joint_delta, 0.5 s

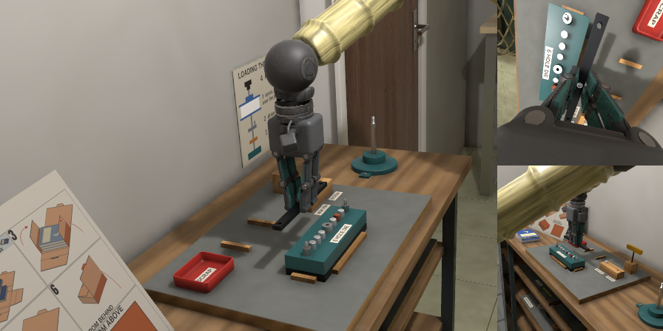R joints 130 28 60 113 -60 -71 -19, 629 -19 119, 0 0 -100, 100 -1 0, 16. Torso joints 519. Base. Camera 191 883 568, 48 -80 -36, -87 -48 -10

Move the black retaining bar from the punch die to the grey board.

R443467488367489487415484 B500500500
